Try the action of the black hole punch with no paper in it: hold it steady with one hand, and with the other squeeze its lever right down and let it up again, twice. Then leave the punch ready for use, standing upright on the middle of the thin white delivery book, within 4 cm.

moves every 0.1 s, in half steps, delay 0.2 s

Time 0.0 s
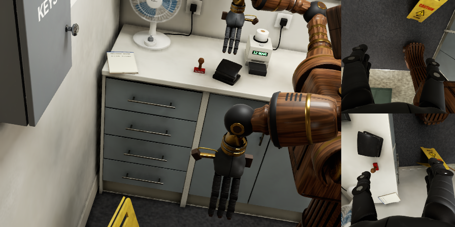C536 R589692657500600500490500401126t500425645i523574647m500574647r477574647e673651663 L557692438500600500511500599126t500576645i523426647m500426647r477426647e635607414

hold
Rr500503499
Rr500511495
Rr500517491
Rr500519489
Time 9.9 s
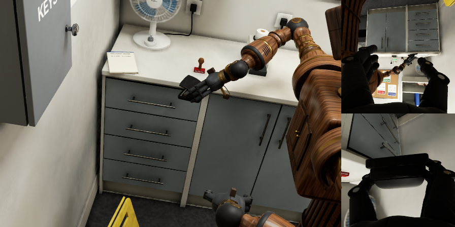C536 R559749635431569524463495407097t500442646i523562647m500557647r477584643e663678669 L572731466517552584402500520092t500556645i523446647m500446647r477446647e636693373

R504530459496478526500 L504520520515484478500
R511528454499476522500 L502520525511486476500
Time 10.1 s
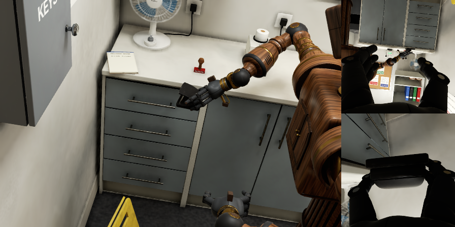C536 R559754629423562514475491404097t500442646i523562647m500557647r477587641e668687669 L572734469515544589401509512092t500556645i523446647m500446647r477446647e638702375

R518530442503472518500 L500522530510486472500
R521530432506468515500 L498522531511486469500
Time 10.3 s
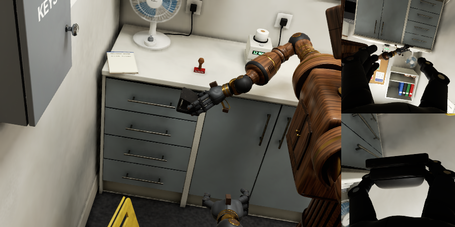C536 R559757624417555506485488402097t500442646i523562647m500557647r477589640e676700666 L573736472513538592402517507092t500556645i523446647m500446647r477446647e640711377

R517524434507468510500 L497522529508490468500
R510514437507468501500 L494520531504492468500
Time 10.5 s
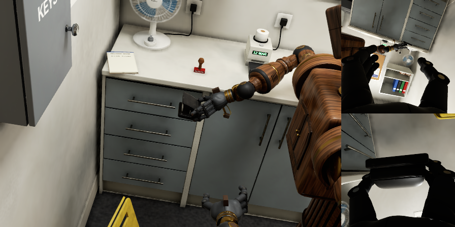C536 R561760617413550498497489401097t500442646i523562647m500557647r477589640e684714661 L572738475512533594404528502092t500556645i523446647m500446647r477446647e642723382

R504506439507468497500 L493518534504494468500
R503504437507468497500 L491518534504494468500
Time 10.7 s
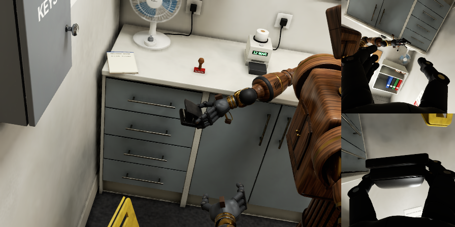C536 R563763610413548488509493401097t500442646i523562647m500557647r477589640e688722655 L572740479512528595408540500092t500556645i523446647m500446647r477446647e642734389

R506502434507466495500 L491520534501496467500
R509498431508462492500 L492520536499496463500
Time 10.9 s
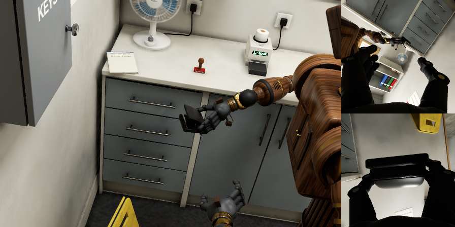C536 R563764603415549479521495402097t500442646i523562647m500557647r477589640e689730651 L571743483514525596414551499092t500556645i523446647m500446647r477446647e641743397

R509498426508458492500 L490522542500496459500
R509496415507452495500 L486526548502498454500
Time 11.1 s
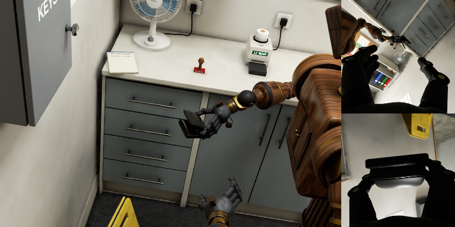C536 R564764595420552470534497406097t500442646i523562647m500557647r477589640e689737645 L570745487515523596422562498092t500556645i523446647m500446647r477446647e640751405

R510492408505446496500 L484526553500498450500
R513490405505444496500 L482526554499500448500
